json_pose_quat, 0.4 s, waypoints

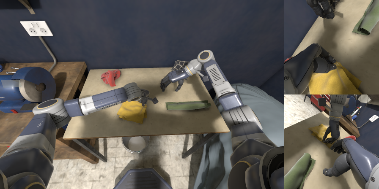R 554 -196 908, -1 17 -99, -4 98 17, 69, tips 15 4 125, 21 89 125, 4 89 125, -12 90 122, -28 92 108. L 524 -40 820, -3 2 -100, -88 47 4, 0, tips 14 -37 126, 21 -52 126, 3 -53 126, -13 -47 121, -27 -49 109. Base. Head -3 50. Camera 111 -5 1403, 64 -3 -77, -5 -100 0
{"right": {"position": [0.554, -0.196, 0.908], "rotation": [0.005, 0.020, -0.996, -0.085], "gripper": 0.069, "thumb": [0.015, 0.004, 0.125], "index": [0.021, 0.089, 0.125], "middle": [0.004, 0.089, 0.125], "ring": [-0.012, 0.090, 0.122], "little": [-0.028, 0.092, 0.108]}, "left": {"position": [0.524, -0.040, 0.820], "rotation": [0.008, 0.516, -0.856, -0.019], "gripper": 0.000, "thumb": [0.014, -0.037, 0.126], "index": [0.021, -0.052, 0.126], "middle": [0.003, -0.053, 0.126], "ring": [-0.013, -0.047, 0.121], "little": [-0.027, -0.049, 0.109]}, "base": [0.000, 0.000, 0.000], "head": [-0.054, 0.872]}

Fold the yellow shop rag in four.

{"right": {"gripper": 0.070, "thumb": [0.015, 0.005, 0.125], "index": [0.021, 0.090, 0.125], "little": [-0.028, 0.091, 0.108]}, "left": {"position": [0.525, -0.040, 0.824], "rotation": [0.011, 0.520, -0.854, -0.016], "thumb": [0.016, -0.060, 0.118], "index": [0.020, -0.041, 0.122], "middle": [0.004, -0.048, 0.123]}}
